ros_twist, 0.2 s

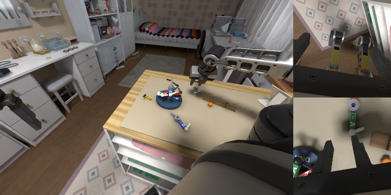R 371 -561 102, 32 -31 -89, -71 -71 0, 33. L 378 142 229, 0 0 -100, 0 -100 0, 110. Base. Head -34 41. Camera 109 -48 442, 62 -43 -66, -57 -82 0

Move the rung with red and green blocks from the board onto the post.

right_twist: {linear: {x: 0.088, y: -0.226, z: -0.051}, angular: {x: -0.46, y: -0.44, z: 0.04}}
right_gripper: {position: 0.033}
left_twist: {linear: {x: 0.000, y: 0.000, z: 0.000}, angular: {x: 0.00, y: 0.00, z: 0.00}}
left_gripper: {position: 0.110}
cmd_vel: {linear: {x: 0.000, y: 0.000}, angular: {z: 0.00}}
head: {pan: 0.00, tilt: 0.00}
